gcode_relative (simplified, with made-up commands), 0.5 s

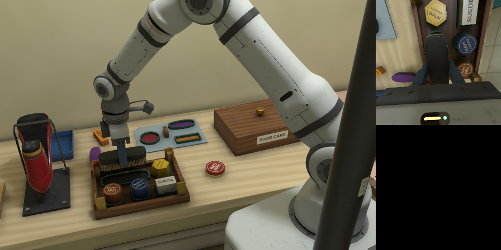R 526 310 99, 0 0 -100, -98 21 0, 44. Base. Camera -360 538 769, 75 -37 -54, -46 -89 -2

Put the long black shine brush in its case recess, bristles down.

G91 G1 X0.3 Y0.1 Z-27.9 A0.0 B0.0 C0.0 S39.8
